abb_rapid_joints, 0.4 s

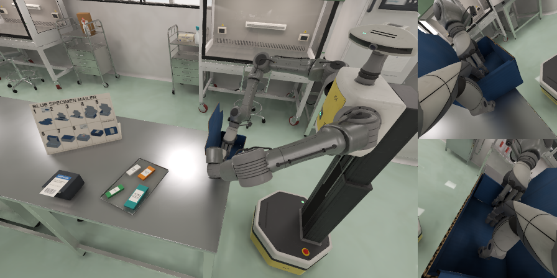R joints 80 40 -123 101 12 -5 67, 537 -21 18, 1 0 -100, 20 98 1, 63, tips 12 12 134, 24 91 135, 6 91 135, -11 94 131. L joints 72 52 -114 89 -19 24 78, 553 123 30, -1 -7 -100, 0 100 -7, 35, tips 15 -28 133, 24 -79 135, 6 -80 135, -11 -97 131. Torso joints 782. Base. Camera 427 874 894, 20 -72 -66, -96 -29 3
T_ROB_R: MoveAbsJ [80.0,39.5,-122.7,100.7,11.5,-5.3,66.6], vmax, fine, tool0;
T_ROB_R: g_MoveTo 62.8;
T_ROB_R: Set_thumb [12.3,12.3,133.7];
T_ROB_R: Set_index [24.4,91.2,135.3];
T_ROB_R: Set_middle [6.0,91.5,135.0];
T_ROB_R: Set_ring [-11.0,94.3,130.9];
T_ROB_L: MoveAbsJ [72.4,51.6,-114.3,88.6,-19.3,23.5,77.7], vmax, fine, tool0;
T_ROB_L: g_MoveTo 34.5;
T_ROB_L: Set_thumb [15.0,-28.5,133.2];
T_ROB_L: Set_index [24.5,-78.6,135.1];
T_ROB_L: Set_middle [6.4,-79.8,135.1];
T_ROB_L: Set_ring [-11.3,-96.8,131.1];
Set_torso [781.7];
Set_base [0.0,0.0,0.0];

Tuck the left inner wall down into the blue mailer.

T_ROB_R: MoveAbsJ [78.7,39.2,-122.4,99.5,11.1,-4.8,65.9], vmax, fine, tool0;
T_ROB_R: g_MoveTo 67.1;
T_ROB_R: Set_thumb [11.3,9.4,134.0];
T_ROB_R: Set_index [24.9,92.6,135.9];
T_ROB_R: Set_middle [6.3,92.3,134.8];
T_ROB_R: Set_ring [-11.0,94.1,130.9];
T_ROB_L: MoveAbsJ [72.5,51.6,-114.4,88.5,-19.3,23.6,77.7], vmax, fine, tool0;
T_ROB_L: g_MoveTo 18.0;
T_ROB_L: Set_thumb [15.7,-38.2,131.2];
T_ROB_L: Set_index [24.1,-68.8,133.5];
T_ROB_L: Set_middle [6.4,-73.7,134.1];
T_ROB_L: Set_ring [-11.3,-93.6,131.1];
Set_torso [780.9];
Set_base [-0.1,0.0,0.0];
